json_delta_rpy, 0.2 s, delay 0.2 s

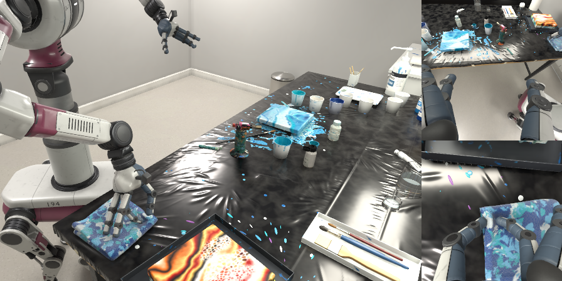R 378 -498 790, 27 -33 -91, -70 -71 5, 16, tips 0 -18 145, 23 102 129, 0 16 146, -23 103 129. L 510 242 1059, 45 -65 -61, -82 -57 0, 126, tips 0 76 145, 23 -103 129, 0 -74 147, -23 -103 129. Camera 471 -1117 1396, 12 85 -51, 99 -12 3

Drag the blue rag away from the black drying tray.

{"right": {"position": {"x": -2.5, "y": -1.7, "z": 0.2}, "grip": 0.04, "thumb": {"thumb_x": 0.0, "thumb_y": 2.0, "thumb_z": 0.0}, "middle": {"middle_x": 0.0, "middle_y": -2.2, "middle_z": 0.0}}}
